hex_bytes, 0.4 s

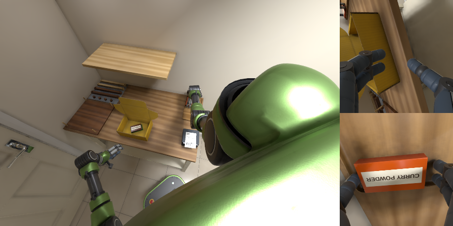R 182 893 722, -8 100 2, -27 0 -96, 110, tips 0 -65 145, 12 63 147, -12 63 147. L -345 847 257, 50 61 61, -48 79 -39, 33, tips 0 26 146, 12 -25 147, -12 -25 147. Base. Head -37 56. Camera 919, 0 83 55, 100 0 0

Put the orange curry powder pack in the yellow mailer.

80080380F800800800204800800800800800800800800800800800800800800800BCB800800800800800800800800800800800800800800
